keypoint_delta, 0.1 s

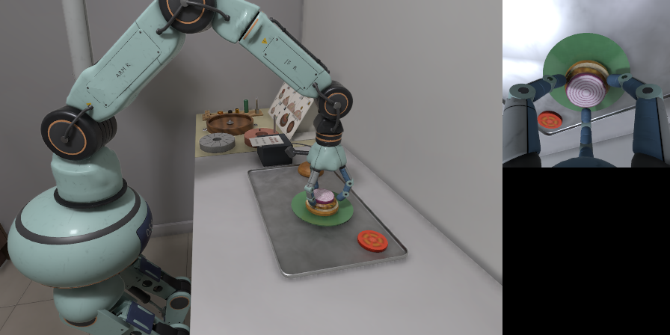R 175 418 617, 0 100 0, 73 -1 69, 70, tips 0 -43 146, 38 22 146, -38 22 146. Base. Camera 1325, -2 47 88, 100 4 0

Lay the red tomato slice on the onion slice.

R500494500497501497503501503t500500500i500500500m500500501 B500500500
